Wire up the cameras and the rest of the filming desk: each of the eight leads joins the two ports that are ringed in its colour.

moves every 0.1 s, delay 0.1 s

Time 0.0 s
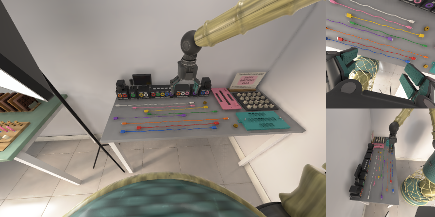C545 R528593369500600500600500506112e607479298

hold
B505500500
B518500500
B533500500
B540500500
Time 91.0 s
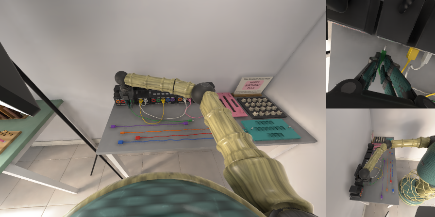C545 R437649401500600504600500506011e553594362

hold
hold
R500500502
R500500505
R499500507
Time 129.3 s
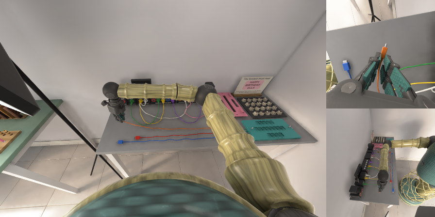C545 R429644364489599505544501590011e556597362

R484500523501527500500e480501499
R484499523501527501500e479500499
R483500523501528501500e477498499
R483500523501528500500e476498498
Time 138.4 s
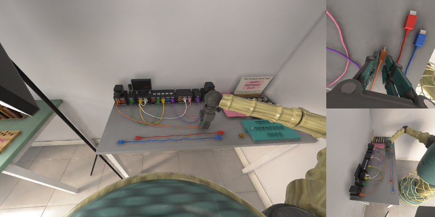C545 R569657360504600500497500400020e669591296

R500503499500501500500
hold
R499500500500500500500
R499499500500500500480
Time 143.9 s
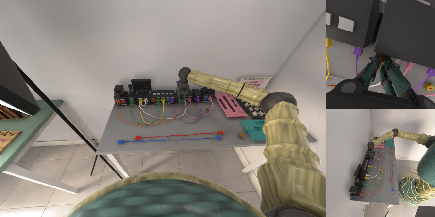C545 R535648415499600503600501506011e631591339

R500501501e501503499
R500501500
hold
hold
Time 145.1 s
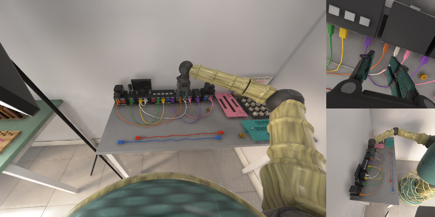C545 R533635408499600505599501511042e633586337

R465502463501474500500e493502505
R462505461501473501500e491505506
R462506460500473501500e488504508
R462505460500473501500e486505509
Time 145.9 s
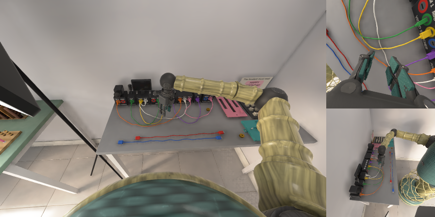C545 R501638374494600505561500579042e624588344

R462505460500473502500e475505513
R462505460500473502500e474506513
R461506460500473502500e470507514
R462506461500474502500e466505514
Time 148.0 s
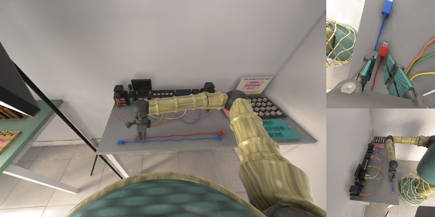C545 R467656339488599498492501600028e594600356

R499504500
hold
R500501500
R500500500501500500472
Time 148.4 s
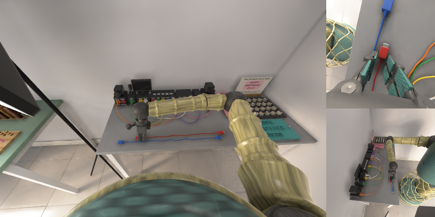C545 R467658339488599499492500600028e594602356

hold
R500499499500500500500
R500500500
hold
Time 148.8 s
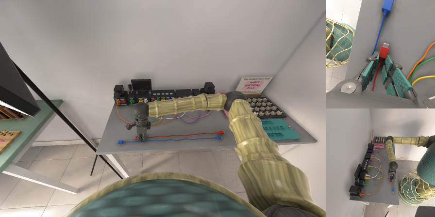C545 R467658339488599499492500600019e594602356

hold
R498487502
R496475505e496488503
R492468509500502500500e492486504
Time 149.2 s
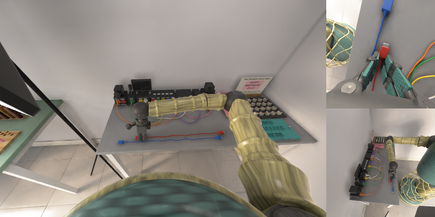C545 R467657340488599499492500600019e593600356

R487470513500506500500e489484506
R482480520500515500500e483489506
R477491524500524500500e478495506
R474497527500527500500e475498506
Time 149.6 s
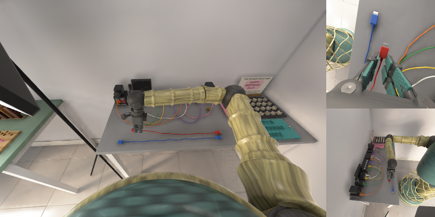C545 R462644346488599500504500600019e588594358

R473500529501528500500e473499506
R473500530501528500500e472500505
R473500529501528500500e471499505
R473500529501528500500e471499504
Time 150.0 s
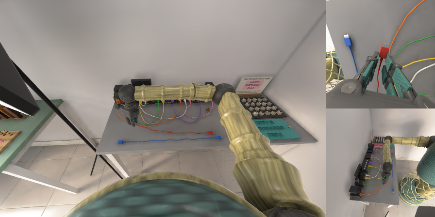C545 R450644358489599505544500590019e576594361

R473500529501528500500e470500503
R473499530501528500500e470499502
R473501529502528500500e467498502
R473500529502528500500e467498501
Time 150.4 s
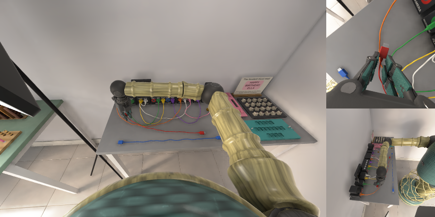C545 R438644371493599508577500563019e563594362

R473500529501528500500e465499500
R475500530501527500500e466499499
R477503529501526500500e468500498
R482506528501520501500e476503497
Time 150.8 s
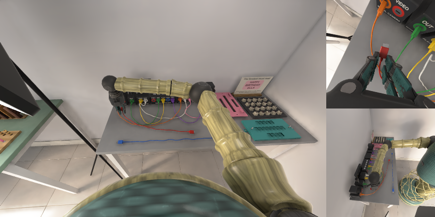C545 R426643384498599511597499526019e547592362

R487509526502512501500e482504497
R493510522501505500500e487502498
R497510517501502500500e492503499
R499507511
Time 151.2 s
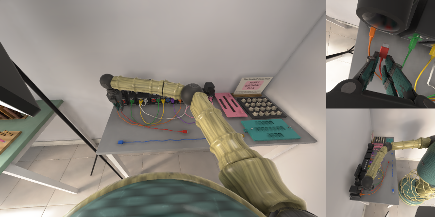C545 R420647395500599511600500505019e538594361

R500503505
hold
hold
hold
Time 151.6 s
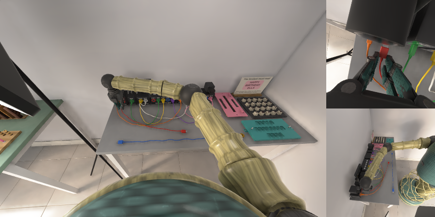C545 R420649398500599512600500505019e537594361

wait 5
R500500500
hold
hold
hold
R500499504
R499499507
R499499509
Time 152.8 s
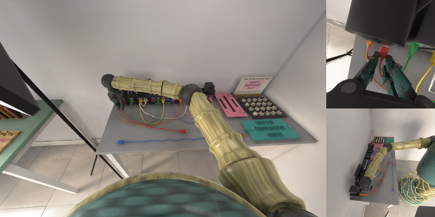C545 R420649398500599512600500505019e537594361

R499500510
R499499508
R499499506e498503499
R500500505
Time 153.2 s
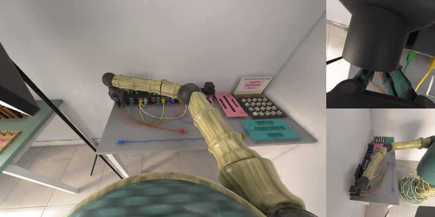C545 R419649402500599512600500505019e535593361

R500500506
R500500508
R500501509
R500501510
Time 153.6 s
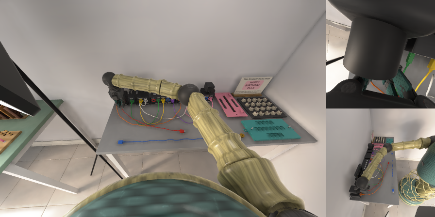C545 R419649404500599511600500504019e534594361

R500501509
hold
R500502508
R501502505
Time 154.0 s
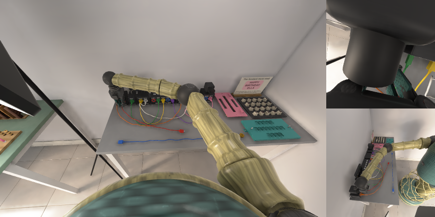C545 R419649405500599510600499505019e533594361

R501502502
hold
R500501502
hold
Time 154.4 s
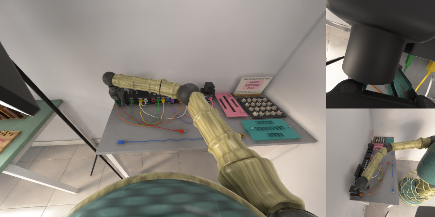C545 R419649404500599512600500505019e534593361

R501501502501500500500
hold
R501501502500500500510
R500501501500501500508
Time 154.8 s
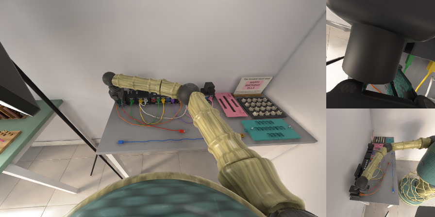C545 R419649404500599512600500505019e534593361

R500499499
R500488496e503497500
R501478495
R501484496e503479502
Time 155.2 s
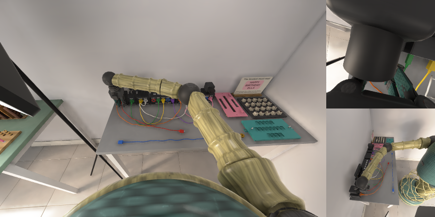C545 R419647404500599512600500505027e535593360

R500495499e501469502
Re499466502
hold
hold
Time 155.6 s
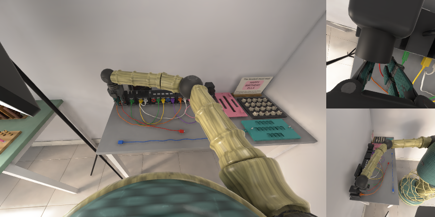C545 R419643403500599512600500505027e535581361

hold
hold
R500499500
hold
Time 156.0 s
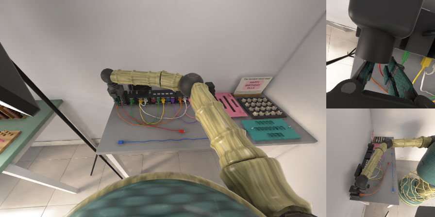C545 R419643403500599512600500505027e535580361

hold
hold
R500499500
hold
hold
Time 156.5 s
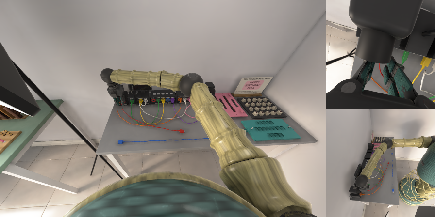C545 R419643403500599512600500505027e535580361

hold
R500499500
hold
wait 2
R501497499500500500515
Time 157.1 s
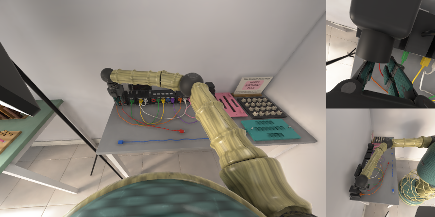C545 R420642403500599512600500505027e535580361

R504483494
R510471487500503500500e504415493
R525477482500512500500e496354475
R543486477499523500500e480324449
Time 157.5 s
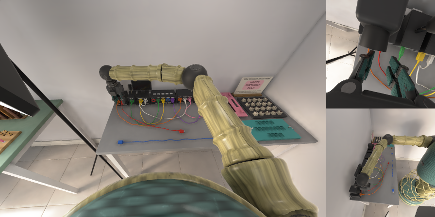C545 R421636399500599512600500504042e536569361

R563493475498532501500e458315420
R582497475498540501500e452328407
R599496476499548501500e470355413
R611495478500554501500e490383424
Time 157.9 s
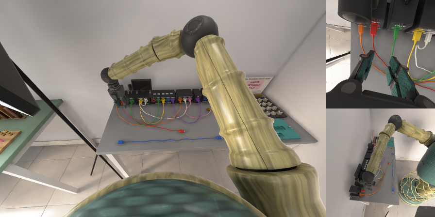C545 R430637388503600509599499486042e530528349

R612496477501554502500e505410437
R600497474500549502500e515436453
R576500473499538501500e517462470
R558505475498529500500e514476481
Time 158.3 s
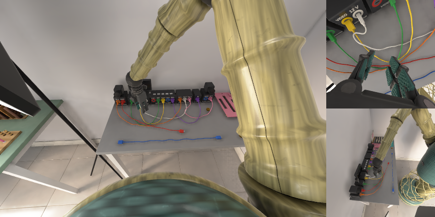C545 R468637379505600507570501429042e530494327

R553506476498527500500e514480483
R555504475499528500500e514482483
R556504474499528500500
R554504475499527501500
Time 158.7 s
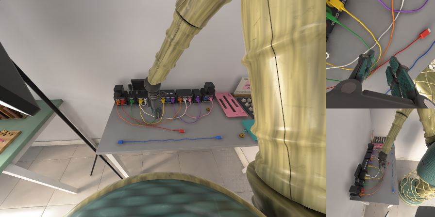C545 R493639368505600503535501406042e537484318

R553505476499526501500
R553505477499526500500e515489489
R547508479499522500500e513493494
R538511483500516500500e509497498
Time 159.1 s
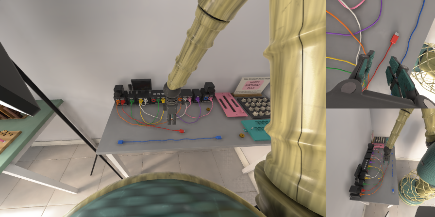C545 R516642358504600500496500400042e543478312

R526511488500509500500e504501502
R516510492e501503504
R508507495e497502503
R504503498e494501500
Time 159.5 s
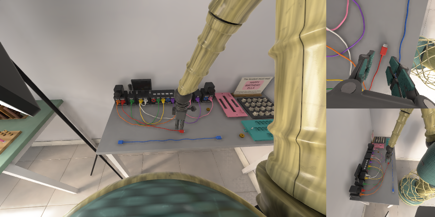C545 R526647353503600499484500401042e547478312

Re495500499
hold
hold
hold
hold
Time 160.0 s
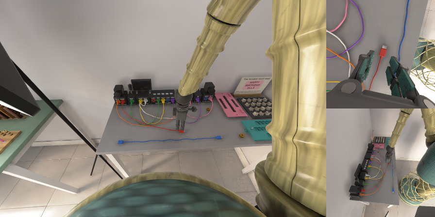C545 R527647352504600499485500401042e545478312

R498509499500500500486
R497518498
R498522498
R499521499
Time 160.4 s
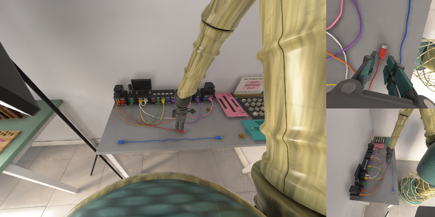C545 R526652352504600499485500401028e543480315

R500515499
R500509499
R500505500
hold
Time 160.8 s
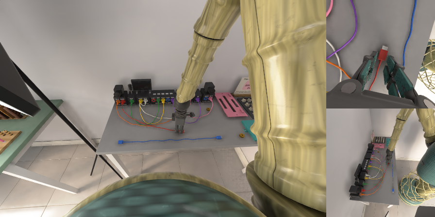C545 R526658352504600499485500401028e539485320

hold
R500500499500500500472
hold
R500500500
hold
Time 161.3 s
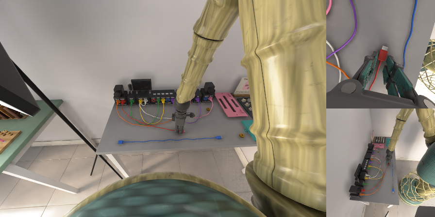C545 R526658352504600499485500401019e539486321

hold
hold
R498488501
R496476504e512484485
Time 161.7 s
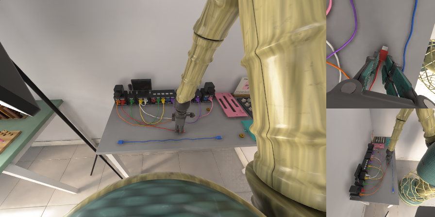C545 R526658352504600499485500401019e539486321

R493468508500498500500e516481481
R490468511500495500500e515484482
R486477516500487500500e513492491
R482486520500479500500e513501502
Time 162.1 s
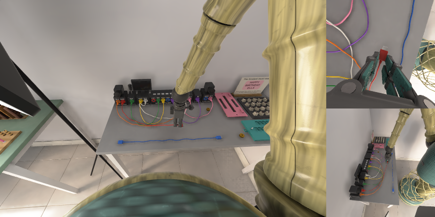C545 R523645356504600500491500400019e544478313

R480493523500475500500e512507510
R478495525500474500500e512510513
R478495525500474500500
R478495525500474500500
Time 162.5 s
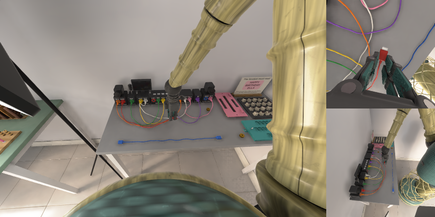C545 R514641366504600501528500404019e549480316

R478495525500474500500
R478496525500474501500e514515517
R478495525501474501500e515516517
R478495525501473500500e513517517
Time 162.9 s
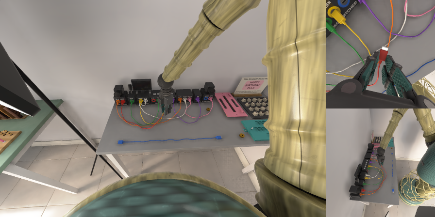C545 R504639377503600502564499423019e555486323

R478495524500473500500
R478495525500474500500
R478495525501474500500
R478496524501474501500e508522518
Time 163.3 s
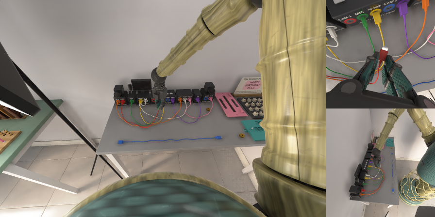C545 R494637388502600503589499455019e559494330

R478496524500474501500e509524519
R480498523500474500500e505523517
R483503519500477500500e502522515
R486508515501481500500e500521514
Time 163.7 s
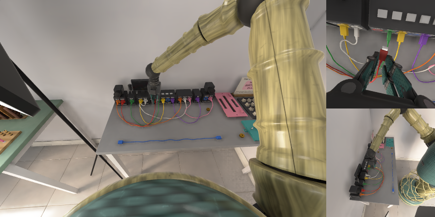C545 R485636398501600503600500493019e562504338

R490518513501489500500
R494526511
R496525507
R498518503
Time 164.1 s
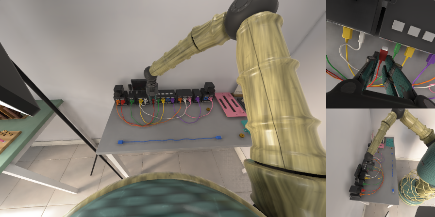C545 R481644404500600504600499507019e560513344

R500510501
R501505500
hold
hold
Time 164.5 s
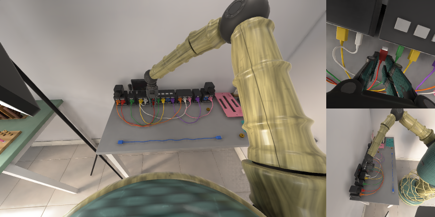C545 R481648404500600504600500506019e558516346

hold
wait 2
R499500503
R499500506
R499501507
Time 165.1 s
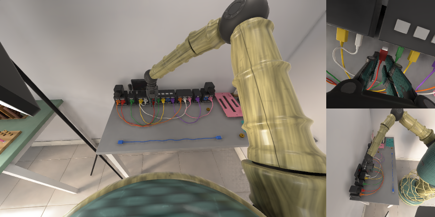C545 R481648405500600504600500506019e557517346

R499501507
R499499506
R499499505
R499500505
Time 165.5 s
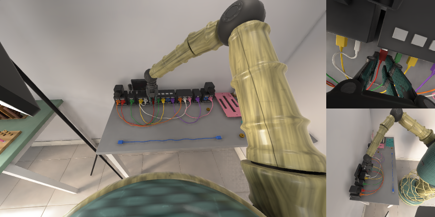C545 R480648408500600504600500506019e557518347

R499501506
R499501508e504506503
R499502509501499501500e504506503
R499502510e501504502
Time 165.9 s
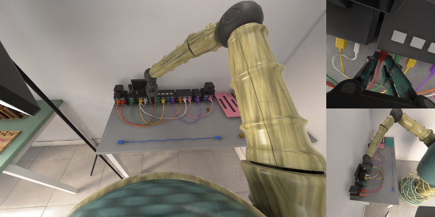C545 R480648410501600503600499506019e557520349

R499502508e499504502
R499502508
hold
R499502505
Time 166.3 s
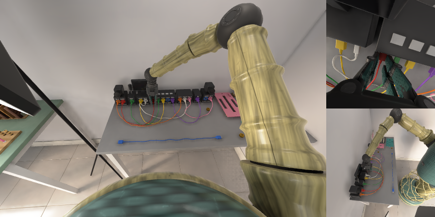C545 R480648411500600502600500507019e558521349

R499502502
hold
hold
R499501500501500500510
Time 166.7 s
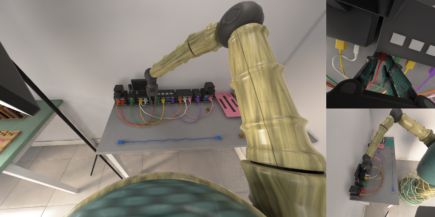C545 R480648410500600503600500507019e558520349

R499499498501500500508
R499490496
R501477494500500500515
R504467489e513479488
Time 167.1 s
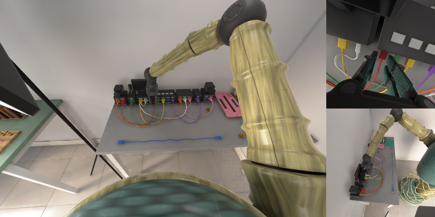C545 R480645409500600504600500507027e558518347

R509466483500503500500
R523478477501511500500
R538492471501519500500
R547500467500523500500e521471476
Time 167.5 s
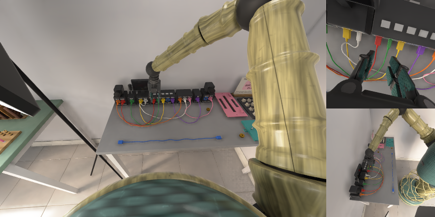C545 R488635400501600505600500495042e563507340

R550504466500524500500e520472476
R550505466501524500500e514472475
R550504466501524499500e509472474
R550504466500524499500e506475474
